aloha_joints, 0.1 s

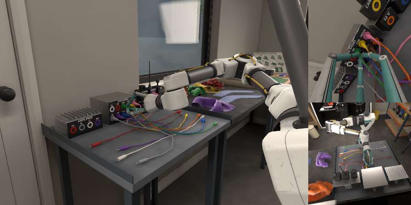R joints 139 41 -109 117 -148 69 93, 815 -114 75, 96 1 -29, -29 0 -96, 1, tips 0 -7 196, 4 6 199, -3 6 199. Torso joints 99. Base. Camera 88 522 357, 64 -72 -26, -75 -66 0
[2.418, 0.718, -1.894, 2.043, -2.585, 1.210, 1.630, 0.01, 0.000, -0.007, 0.196, 0.004, 0.006, 0.199, -0.003, 0.006, 0.199, 0.099, 0.000, 0.000, 0.000]

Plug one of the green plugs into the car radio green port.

[2.420, 0.722, -1.889, 2.049, -2.576, 1.221, 1.627, 0.11, 0.000, 0.007, 0.192, -0.017, -0.010, 0.188, 0.019, -0.010, 0.188, 0.099, 0.000, 0.000, 0.000]
